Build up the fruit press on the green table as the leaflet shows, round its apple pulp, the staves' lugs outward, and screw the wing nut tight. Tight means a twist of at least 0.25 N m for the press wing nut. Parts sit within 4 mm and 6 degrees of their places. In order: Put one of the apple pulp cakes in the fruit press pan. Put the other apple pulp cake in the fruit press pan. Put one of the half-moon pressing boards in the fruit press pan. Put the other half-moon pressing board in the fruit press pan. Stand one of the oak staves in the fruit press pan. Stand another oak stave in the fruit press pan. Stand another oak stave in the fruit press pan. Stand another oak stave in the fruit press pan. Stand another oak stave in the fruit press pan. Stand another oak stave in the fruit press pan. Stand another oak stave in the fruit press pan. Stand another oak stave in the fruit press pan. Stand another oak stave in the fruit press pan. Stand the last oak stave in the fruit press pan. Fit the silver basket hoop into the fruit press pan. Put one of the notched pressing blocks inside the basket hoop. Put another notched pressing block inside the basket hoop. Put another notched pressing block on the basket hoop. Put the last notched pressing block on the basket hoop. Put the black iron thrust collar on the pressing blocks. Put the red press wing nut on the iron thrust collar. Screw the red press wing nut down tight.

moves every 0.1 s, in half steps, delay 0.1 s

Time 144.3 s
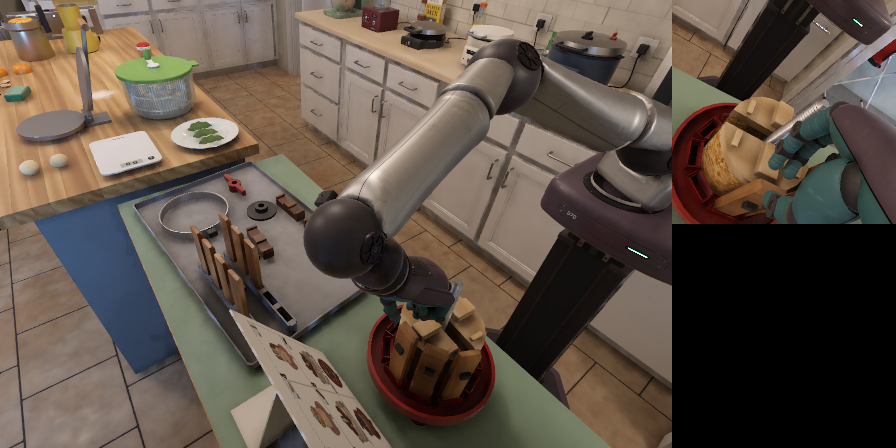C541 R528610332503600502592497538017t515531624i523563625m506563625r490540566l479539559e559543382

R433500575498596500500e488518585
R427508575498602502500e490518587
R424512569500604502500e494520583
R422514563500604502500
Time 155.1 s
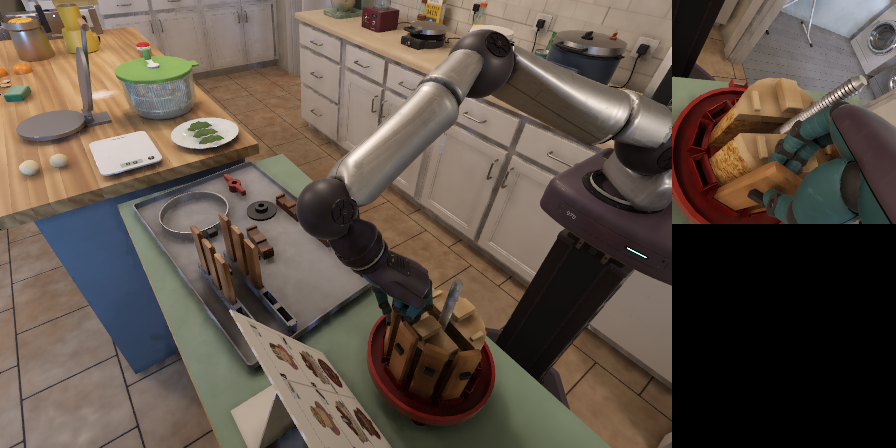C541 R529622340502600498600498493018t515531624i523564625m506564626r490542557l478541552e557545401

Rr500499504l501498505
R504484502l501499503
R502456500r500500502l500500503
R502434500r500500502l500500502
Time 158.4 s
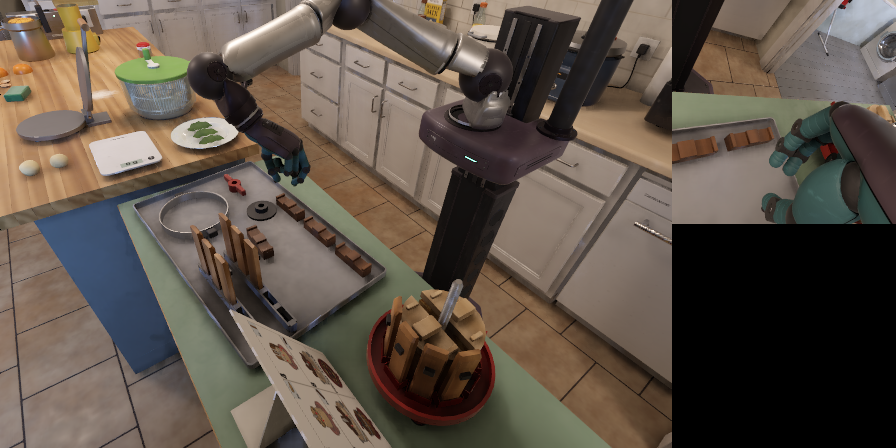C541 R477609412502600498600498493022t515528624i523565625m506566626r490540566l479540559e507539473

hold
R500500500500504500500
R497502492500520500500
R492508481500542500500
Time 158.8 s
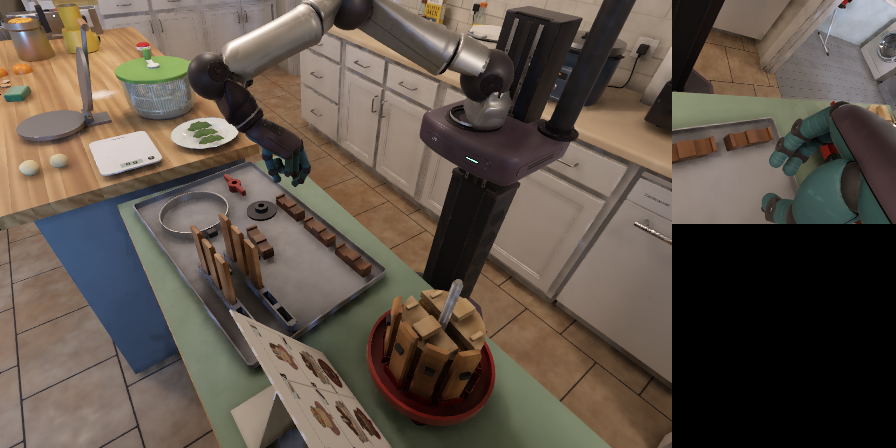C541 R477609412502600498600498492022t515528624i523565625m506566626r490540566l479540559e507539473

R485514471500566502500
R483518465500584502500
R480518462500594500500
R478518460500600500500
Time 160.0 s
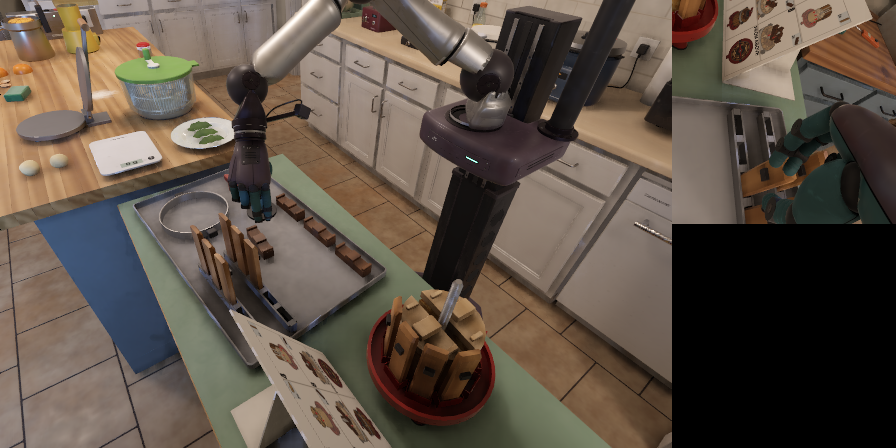C541 R466618393500600500498500400022t515528624i523565625m506566626r490540566l479540559e515524478

R478520458500602502500
R478518460500600502500
R481514464498586504500
R483510471498570504500
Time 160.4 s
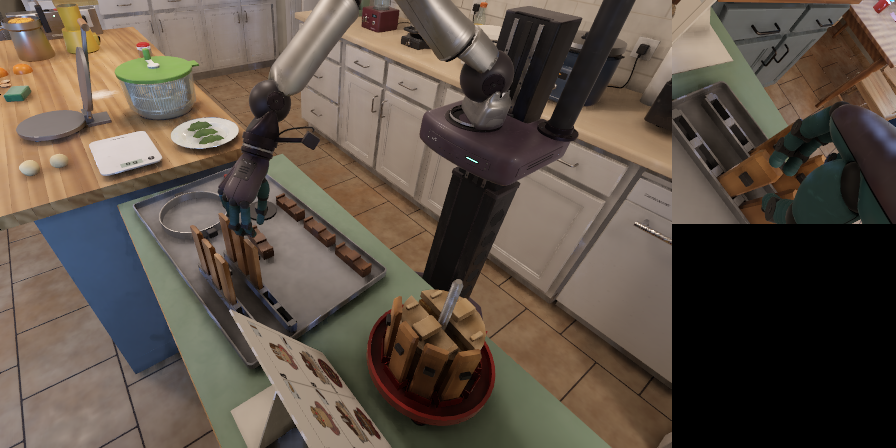C541 R463622387502600501450502413022t515528624i523565625m506566626r490540566l479540559e521516463

R488504483498544504500
hold
hold
hold
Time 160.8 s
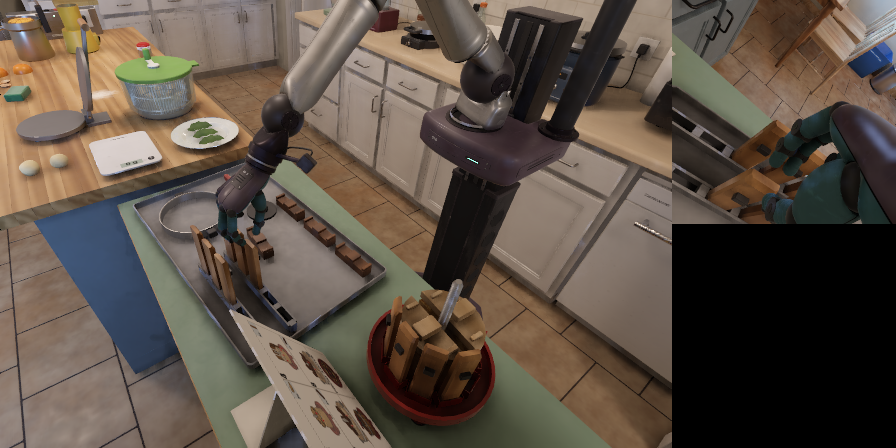C541 R460624383501600500426500432022t515528624i523565625m506566626r490540566l479540559e528511446

hold
hold
R506512499
R508528497
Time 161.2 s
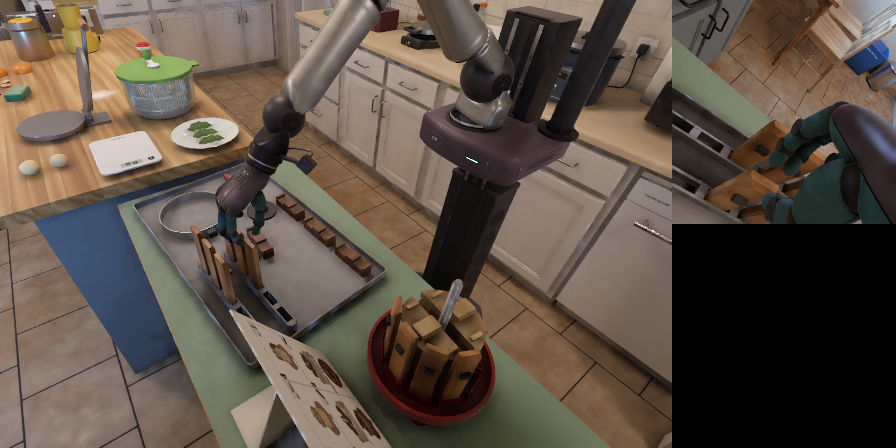C541 R460624383500600500426500433022t515528624i523565625m506566626r490540566l479540559e528511445

R508542497
R506544499
R504534500
hold
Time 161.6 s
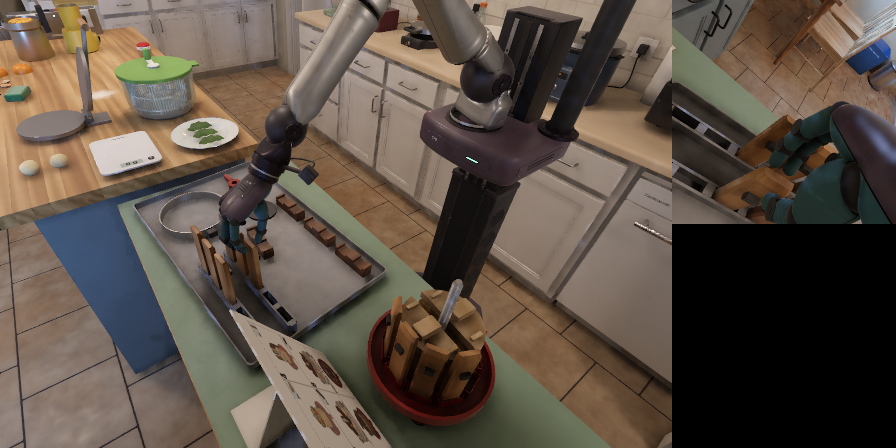C541 R461630383500600500426500433022t515528624i523565625m506566626r490540566l479540559e526515443

R502506502
hold
hold
Rt500505500i500496500m500494499
hold
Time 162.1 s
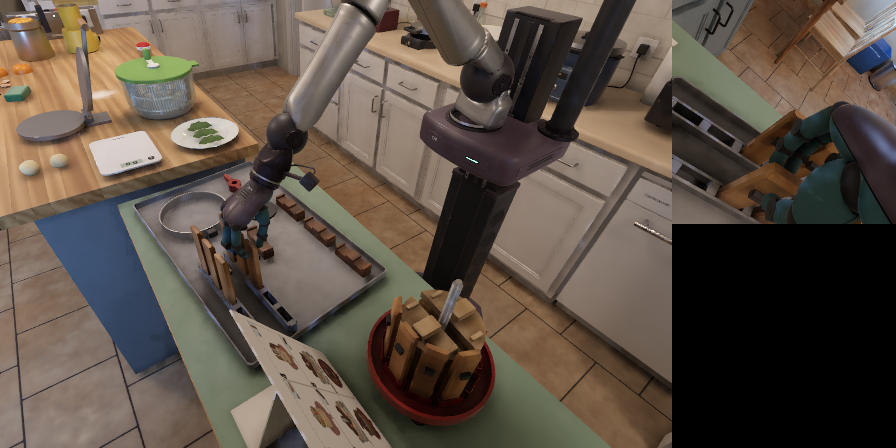C541 R461632383500600500426500433022t515528624i523565625m506566626r490540566l479540559e526515443

Ri500496500m500495500
Rt500504500i500496500m500496500
Rt500504500i500496500m500496500
Rt500504500i500496500m500495500
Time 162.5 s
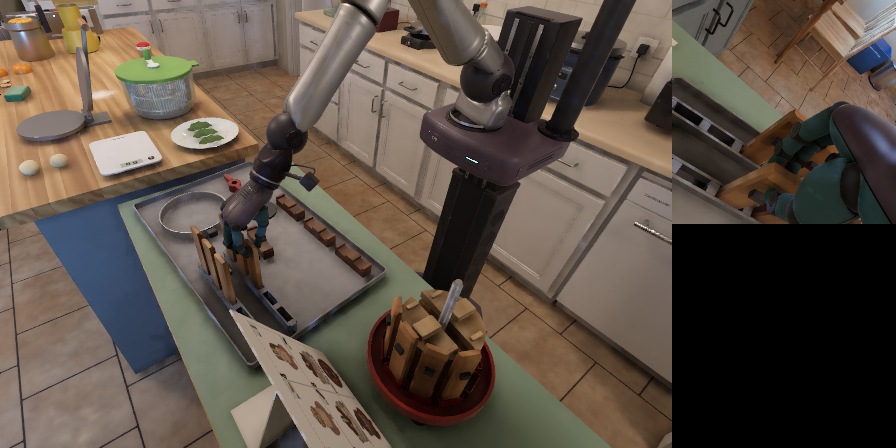C541 R461632383500600500426500433010t515534624i524559625m506559625r490540566l479540559e526515443

Rt500501500i500499500m500499500
Rt501509497i499497499m500497498r500500499
Rt502517494i499494497m499494496r500500497l500500497
Rt502521492i498491496m499491495
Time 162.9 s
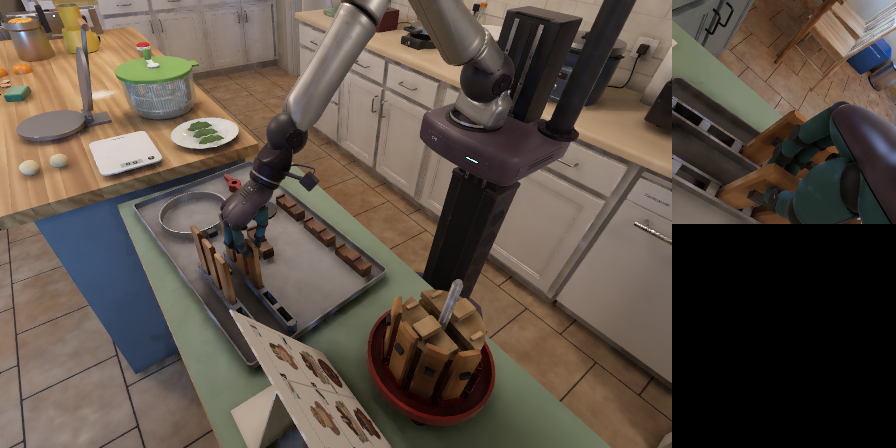C541 R461632383500600500426500433008t515535624i523558625m507558625r490540565l479540559e526515443

R502478502t502519493r500500497
R502444502i498490497m500490496r500500497l501501498
R508418499500496500500i499490497l501501498
R520412494500488500500r500500497l501501498
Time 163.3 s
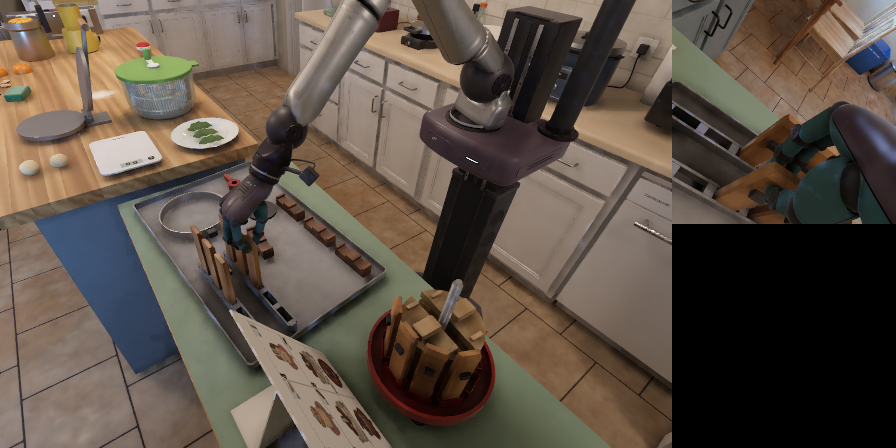C541 R461627383500600500426500433007t515536624i523558625m507558625r490540561l479540555e527513443

R549428485500470500500l500500498
R586450472500446500500r500501497l500500498
R625466460500424500500
R650472452500410500500r500501498l500501498
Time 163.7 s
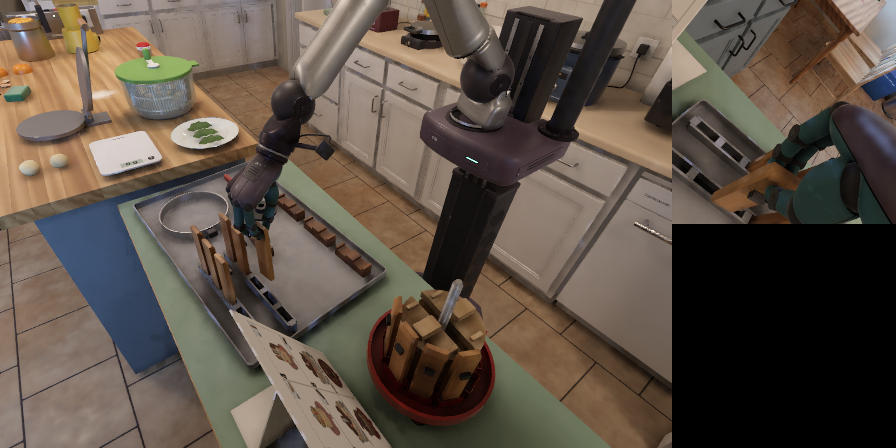C541 R470616379500600501440500420006t515536624i524558625m507558625r490540558l479541553e531507450

R666474447498402500500
R674476444498398498500
R673476442498394498500r500501499
R671478442500394498500
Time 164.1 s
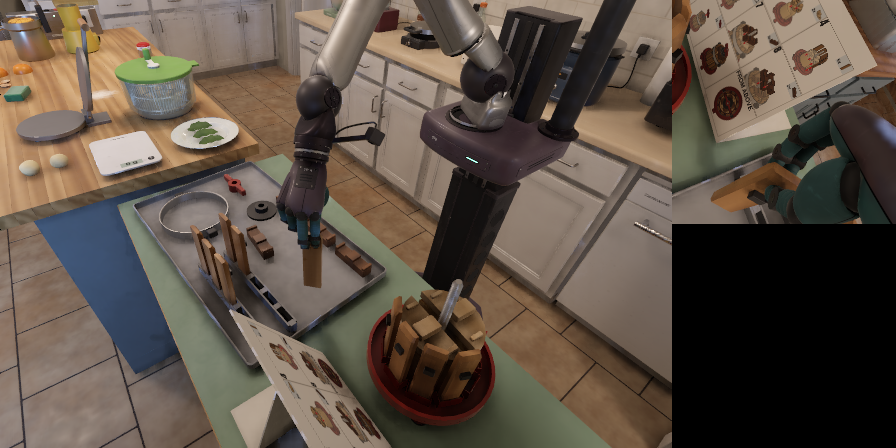C541 R500612369499600501498501400006t515536624i524558625m507558625r490541557l478542551e526510463

R661480441500394498500
R651484438500394498500r499502499
R627490442498402498500
R600496449498416498500
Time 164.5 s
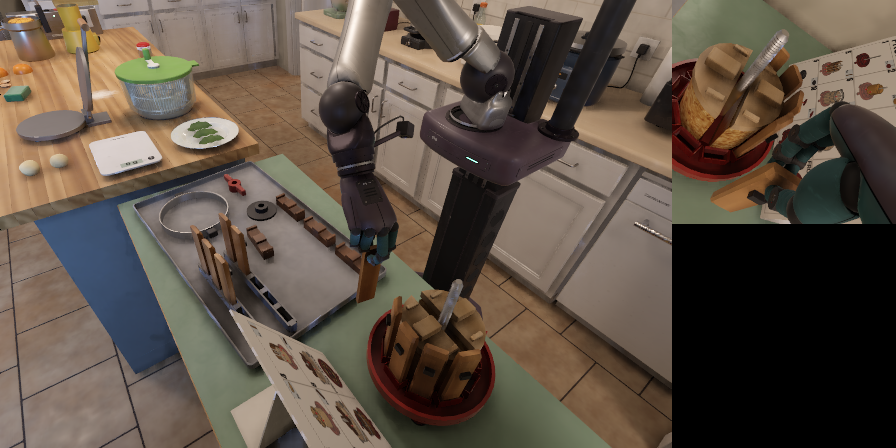C541 R522610360499600501548501412006t515536624i524558625m507558625r490543556l478542551e521516460

R567502464500440498500
R536502479500466498500
hold
R506498499
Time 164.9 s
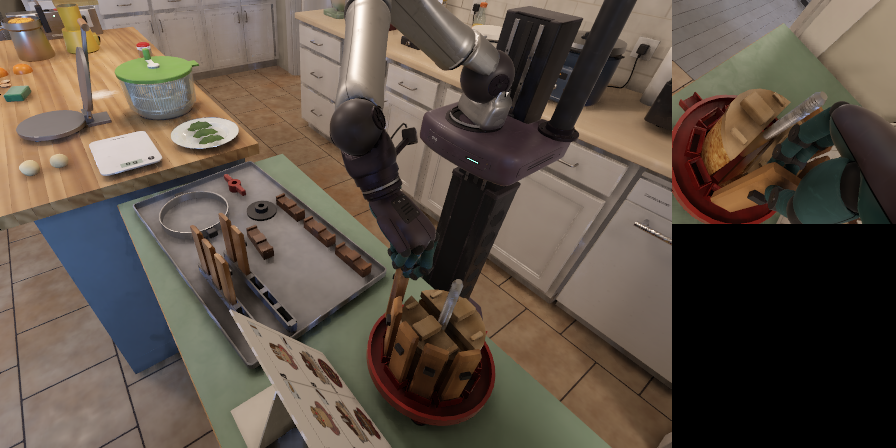C541 R532610353500600500574500432006t515536624i524558625m507558625r490543556l478542551e516524451

hold
hold
R508504495498498498500
R511512491496498498500
R511522491
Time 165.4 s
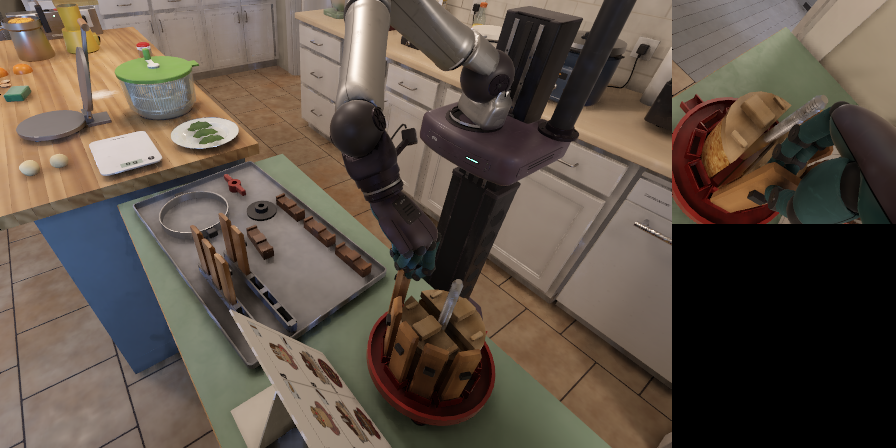C541 R533610353500600500574500433006t515536624i524558625m507558625r490543556l478542551e516525450

R508528495
R504534500
R502534502
R500526502
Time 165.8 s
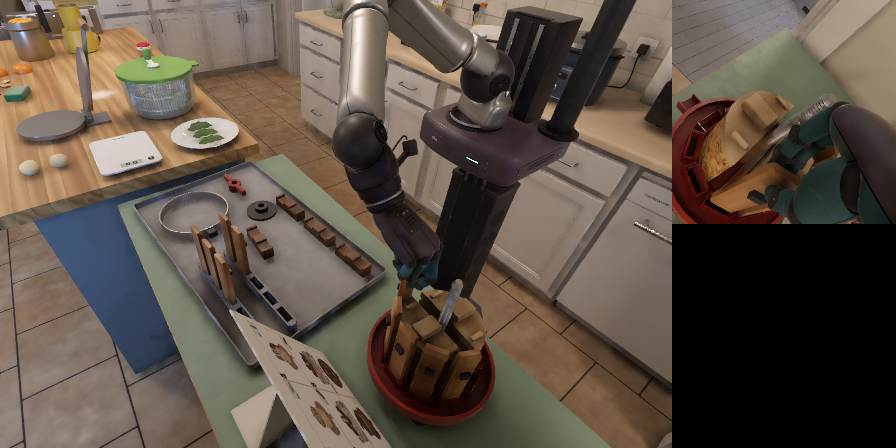C541 R534614351501600498575498434006t515536624i524558625m507558625r490543556l478542551e515527449

hold
hold
hold
hold
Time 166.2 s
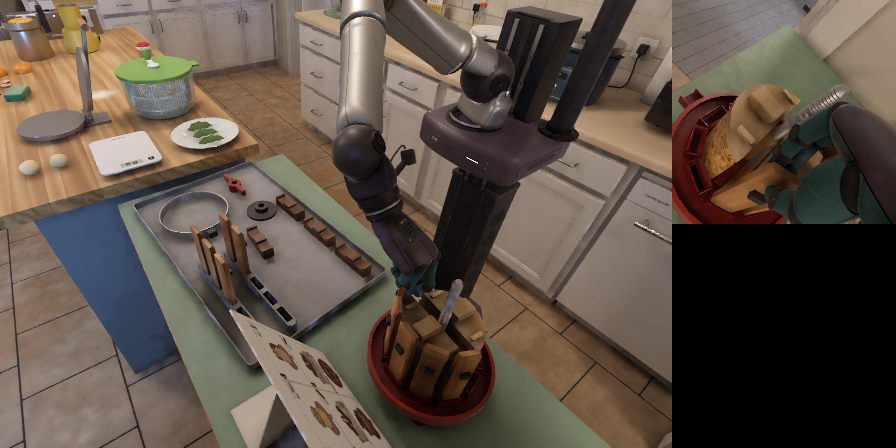C541 R534618351501600498575498434006t515536624i524558625m507558625r490543556l478542551e514529448

R502512504
R502524504
R502524504
R500514502
hold
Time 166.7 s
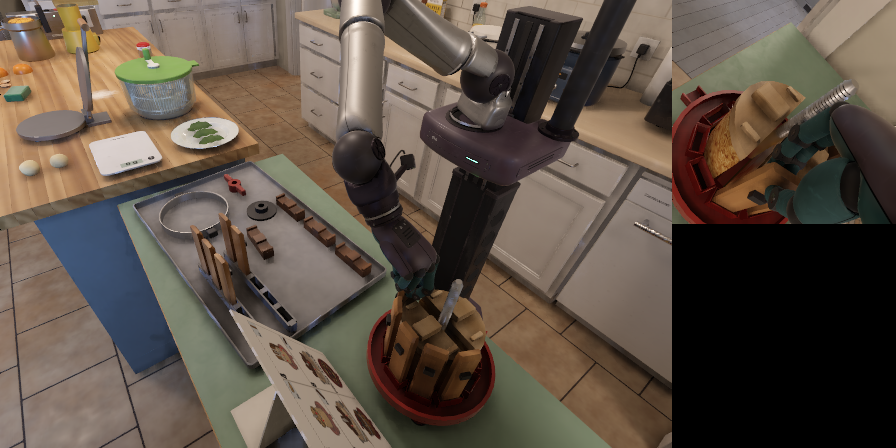C541 R534621351501600498575498434006t515536624i524558625m507558625r490543556l478542551e513531447

hold
hold
Rt502514495i499493497m499492496
Rt501505499i500498499m500497499
Rt500499500i500501500m500501500
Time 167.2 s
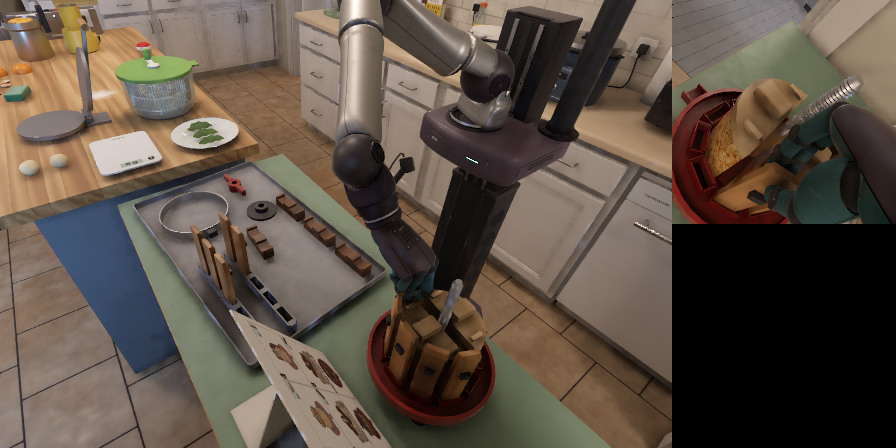C541 R534622351501600498575498434007t515535624i524558625m507558625r490543556l478542551e513531447

Rt500497500i500503500m500503500
Rt500495500i500505500m500505500
Rt500494500i500506500m500507500r500498504l500498504
Rt500496500m499505500l500499503
